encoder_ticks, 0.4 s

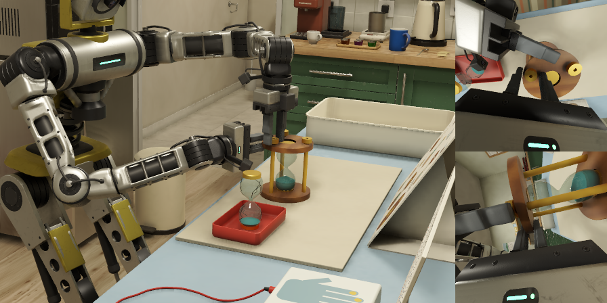R joints 34 8 -41 88 -91 34 35, 502 130 939, 31 95 0, 0 0 -100, 12. L joints 98 18 -91 66 -84 95 -141, 540 97 961, -1 0 -100, 16 99 0, 34. Torso joints 350. Base. Camera 1401 -1405 1451, -53 80 -29, 83 56 3
2434,2140,1579,3052,1009,2434,2444,12,3163,2257,1018,2804,1096,3132,445,34,350,0,0,2048

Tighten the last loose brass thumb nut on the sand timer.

2433,2140,1579,3053,1010,2434,2442,0,3168,2259,1009,2804,1106,3125,1038,34,350,0,0,2048
